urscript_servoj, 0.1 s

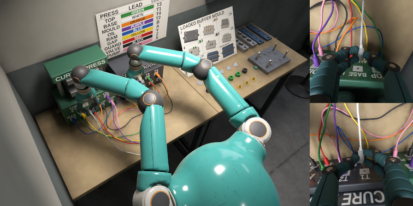R joints 131 35 -80 57 102 -95 -35, 623 -24 121, 1 1 -100, 7 100 1, 7, tips 0 -12 145, 12 12 147, -12 11 147. L joints 149 -3 122 74 70 86 58, 620 226 121, 3 1 -100, -6 100 1, 7, tips 0 11 145, 12 -13 147, -12 -12 146. Torso joints 342. Base. Camera -78 385 1025, 50 -38 -78, -56 -83 5
servoj([2.2823, 0.6057, -1.4020, 0.9877, 1.7774, -1.6547, -0.6163]) # right
rq_move(241) # right
set_thumb([0.000, -0.012, 0.145]) # right
set_index([0.012, 0.012, 0.147]) # right
set_middle([-0.012, 0.011, 0.147]) # right
servoj([2.5930, -0.0559, 2.1335, 1.2983, 1.2198, 1.5078, 1.0097]) # left
rq_move(242) # left
set_thumb([0.000, 0.011, 0.145]) # left
set_index([0.012, -0.013, 0.147]) # left
set_middle([-0.012, -0.012, 0.146]) # left
set_torso([0.342])
set_base([0.000, 0.000, 0.0000])

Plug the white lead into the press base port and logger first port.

servoj([2.2661, 0.5575, -1.4079, 0.8984, 1.7526, -1.6346, -0.7214]) # right
rq_move(255) # right
set_thumb([0.000, -0.001, 0.140]) # right
set_index([0.012, 0.003, 0.143]) # right
set_middle([-0.012, 0.003, 0.143]) # right
servoj([2.5615, -0.0342, 2.1479, 1.2347, 1.2325, 1.4860, 0.9856]) # left
rq_move(255) # left
set_thumb([0.000, -0.001, 0.140]) # left
set_index([0.012, -0.004, 0.143]) # left
set_middle([-0.012, -0.002, 0.143]) # left
